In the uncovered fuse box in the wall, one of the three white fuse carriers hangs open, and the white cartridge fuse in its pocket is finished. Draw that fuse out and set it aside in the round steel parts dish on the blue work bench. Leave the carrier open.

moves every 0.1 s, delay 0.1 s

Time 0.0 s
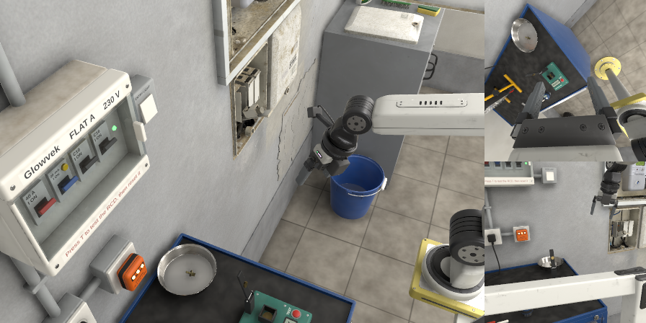C544 R533677415467594509583524551068

hold
R499501505501501500500
R497504513503503500500
R494507525507504500500
R493510535511505500500
R492512543515505501500
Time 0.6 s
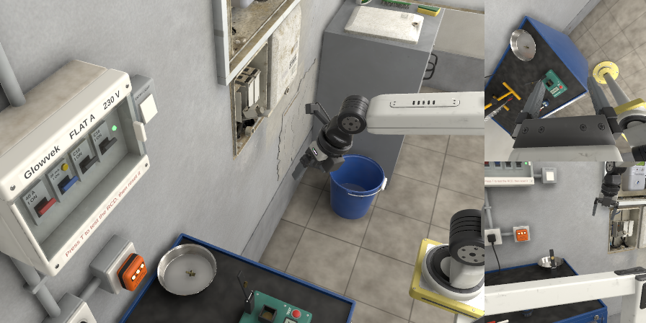C544 R531679422468593517585520549068

R492513547517505502500
R494512548519503503500
R495512548519501503500
R496513550519498503500
R496513552519496504500
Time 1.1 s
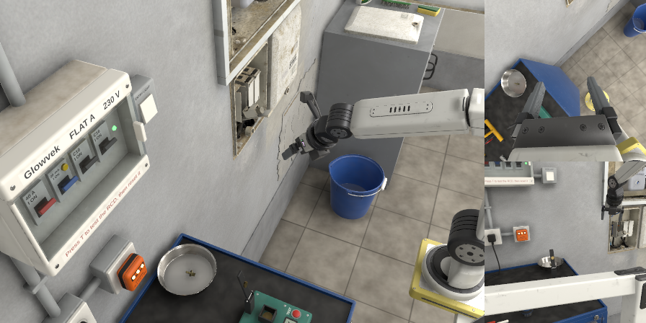C544 R528686450465580549586507550068

R498513550516494504500
R499513546513492504500
R499512543510492503500
R500513542507491503500
R501513544506489503500
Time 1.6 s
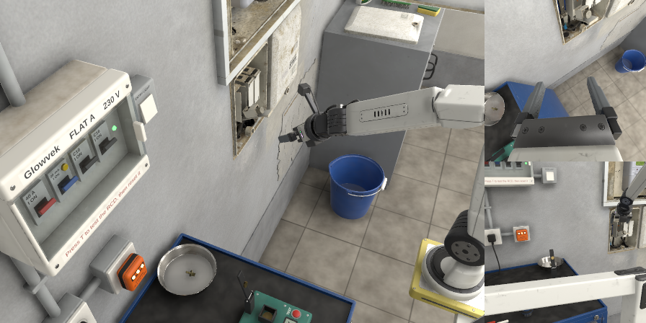C544 R527693474453565560579500562068

R501511538504490502500
R501508527502493501500
R501506519500495501500
R501505517499495500500
R500505516499495500500
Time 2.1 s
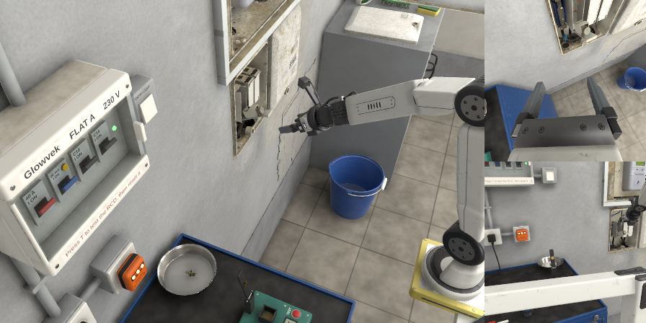C544 R527698489443562554569500572068

R500506516499495500500
R500509525499492500500
R500515538498488499500
R499520547498486498500
R497522550498486497500
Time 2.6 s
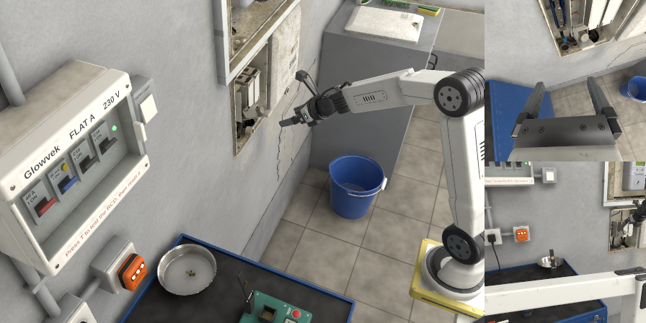C544 R527704505436564542556502583068

R494523546498488497500
R490522540499491497500
R488518531501494498500
R489512521
R492507512
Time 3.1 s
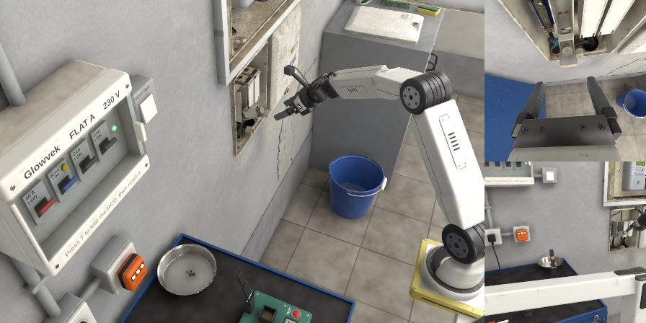C544 R523715524433568531543500590068

R496502505501500501500
hold
hold
hold
R494501503500500499500
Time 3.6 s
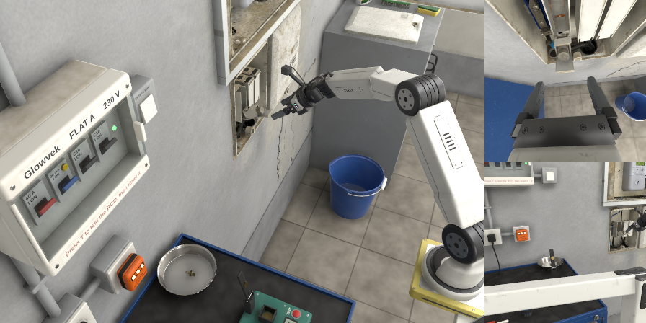C544 R522715525433567532543500590068

R487502506499500498483
R481504508498500498500
R479506509498500497483
R481507509499500497500
R484506507500500498497
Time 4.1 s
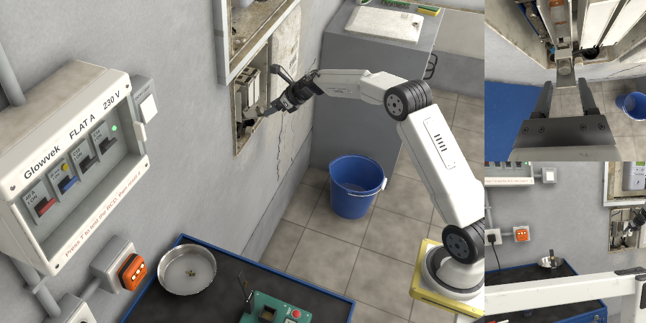C544 R513718529436570530543500590041

R488506505
R491505505
R493504504
R494503503
R496502501
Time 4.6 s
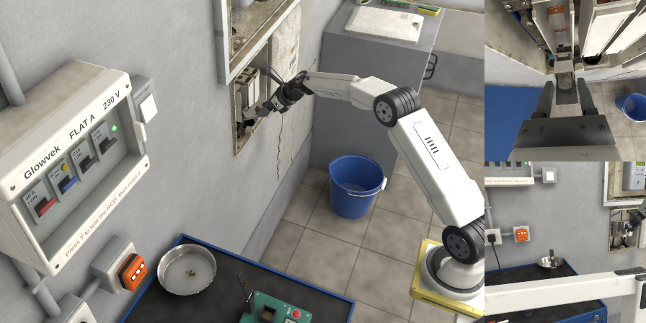C544 R508720531436571530543500590038

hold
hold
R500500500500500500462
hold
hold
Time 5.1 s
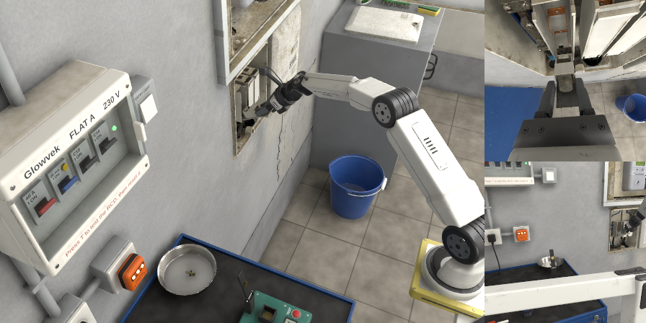C544 R507720531436571530543500590021

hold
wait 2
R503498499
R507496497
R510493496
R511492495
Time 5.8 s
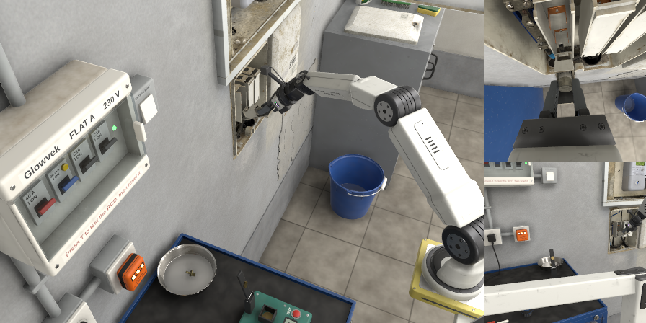C544 R510719530436571530543500590022

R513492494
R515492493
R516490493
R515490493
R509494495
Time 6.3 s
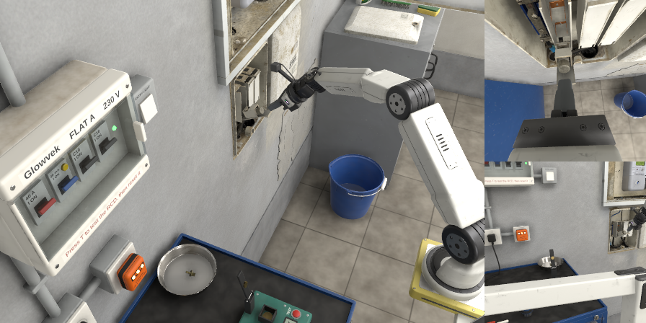C544 R517714527436571531543500590000

hold
hold
R499501500500500500537
R494504503
R487508506
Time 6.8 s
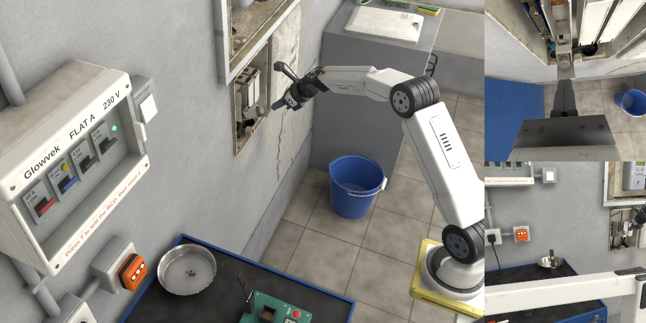C544 R517714527436571530543500590021

R483511507
R483511507
R485509507
R488507506
R491505504
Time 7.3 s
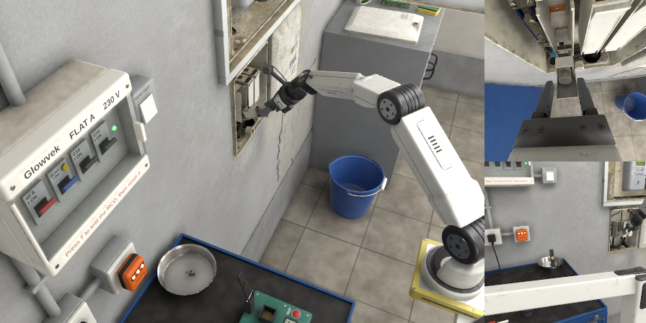C544 R509719530436571530543500590037

R493504503
hold
hold
hold
R500500500500500500463
hold
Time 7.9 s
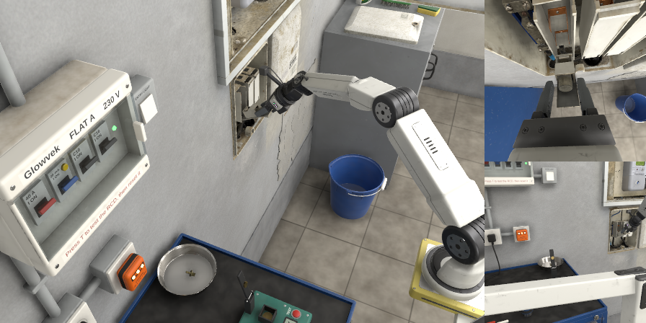C544 R507720531436571530543500590037

hold
hold
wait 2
R503498498
R506496497
R509494496
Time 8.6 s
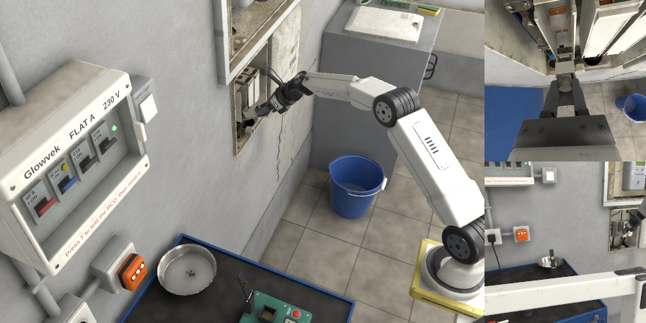C544 R509719531436571530543500590021

R511492495
R513491494
R515491493
R516490493
R515490493
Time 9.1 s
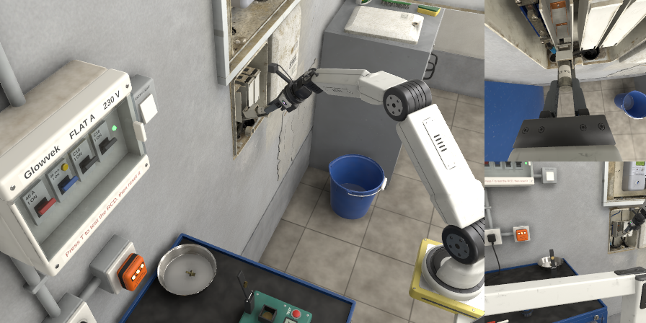C544 R516715527436571530543500590021

R513491494
R510492495
R506495498
hold
hold
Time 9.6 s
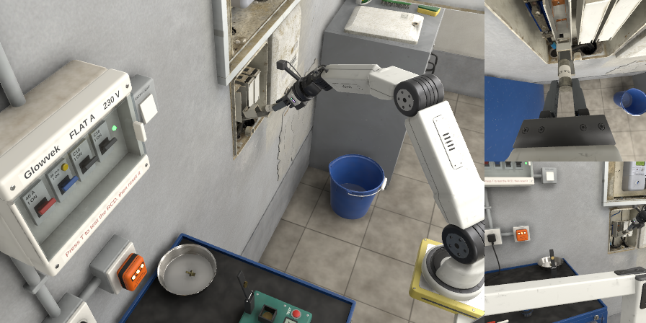C544 R520712525436571530543500590021

hold
R502496493499499500500
R503493484
R499491473499498499500
R491492463498496498500
R484493455498494499500
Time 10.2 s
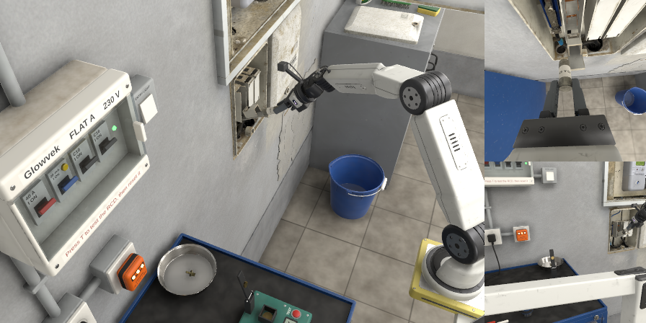C544 R520709517436572528541501591021

R479495450498493499500
R476497449499492499500
R474499450499492499500
R473500450500491499500
R473501450500491499500
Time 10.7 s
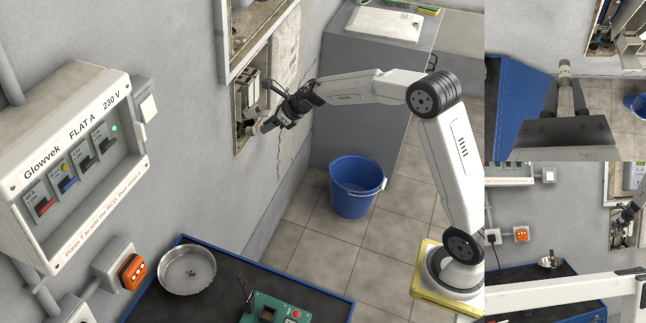C544 R506707488435574516527502596021

R473502451500491500500
R472503451500491500500
R472505451501491499500
R472505452501491499500
R473507452500491500500
